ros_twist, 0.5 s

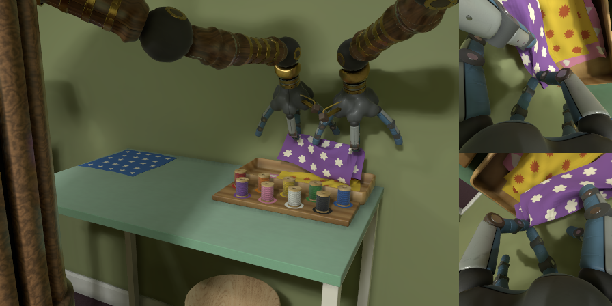R 853 -383 934, 46 -1 -89, 88 17 45, 0, tips 0 -31 175, 116 0 177, 0 -13 172, -115 0 177. L 873 -195 934, 46 0 -89, -87 -19 -45, 0, tips 0 16 178, 121 0 174, 1 -4 180, -122 0 175. Base. Camera -404 -599 1232, 86 43 -27, 45 -89 0

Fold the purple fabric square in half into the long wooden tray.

right_twist: {linear: {x: 0.017, y: 0.009, z: -0.001}, angular: {x: 0.00, y: -0.03, z: 0.00}}
right_gripper: {position: 0.000}
right_thumb: {thumb_x: 0.000, thumb_y: 0.000, thumb_z: 0.000}
right_index: {index_x: 0.000, index_y: 0.000, index_z: 0.000}
right_middle: {middle_x: 0.000, middle_y: 0.000, middle_z: 0.000}
right_ring: {ring_x: 0.000, ring_y: 0.000, ring_z: 0.000}
left_twist: {linear: {x: 0.007, y: 0.008, z: -0.001}, angular: {x: 0.01, y: -0.03, z: 0.00}}
left_gripper: {position: 0.000}
left_thumb: {thumb_x: 0.000, thumb_y: 0.000, thumb_z: 0.000}
left_index: {index_x: 0.000, index_y: 0.000, index_z: 0.000}
left_middle: {middle_x: 0.000, middle_y: 0.000, middle_z: 0.000}
left_ring: {ring_x: 0.000, ring_y: 0.000, ring_z: 0.000}
cmd_vel: {linear: {x: 0.000, y: 0.000}, angular: {z: 0.000}}
